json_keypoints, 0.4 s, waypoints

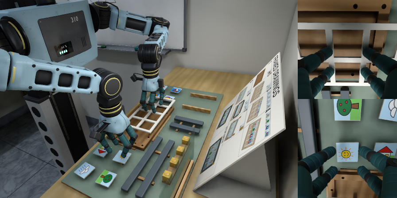R 398 -163 67, 0 0 -100, -100 -6 0, 33, tips 19 -25 131, 19 24 131, -19 24 131, -19 -24 131. L 381 103 58, 0 1 -100, 1 100 1, 45, tips 19 31 131, 19 -30 131, -19 -30 131, -19 31 131. Base. Camera 720 -497 492, -44 74 -50, 88 47 -9
{"right": {"points": [397.9, -162.6, 186.7, 424.4, -160.8, 66.7, 371.3, -164.3, 66.7], "thumb": [18.6, -24.9, 131.3], "index": [18.6, 24.5, 131.2], "middle": [-18.6, 24.5, 131.2], "ring": [-18.6, -24.4, 131.2]}, "left": {"points": [380.9, 102.5, 178.3, 381.5, 135.5, 58.5, 380.9, 70.7, 58.1], "thumb": [18.6, 30.8, 130.7], "index": [18.6, -30.2, 131.0], "middle": [-18.6, -30.2, 131.1], "ring": [-18.6, 30.7, 131.1]}, "base": [0.0, 0.0, 0.000]}

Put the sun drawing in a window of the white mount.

{"right": {"points": [398.4, -161.8, 187.2, 425.1, -160.3, 67.3, 371.8, -163.7, 67.2], "thumb": [18.6, -25.1, 131.3], "index": [18.6, 24.8, 131.2], "middle": [-18.6, 24.9, 131.2], "ring": [-18.6, -24.8, 131.2]}, "left": {"points": [379.7, 101.5, 177.1, 379.5, 126.7, 57.0, 379.4, 76.0, 57.1], "thumb": [18.6, 18.3, 128.1], "index": [18.6, -12.5, 126.3], "middle": [-18.6, -12.8, 126.4], "ring": [-18.6, 12.2, 126.5]}, "base": [0.1, 0.2, 0.000]}
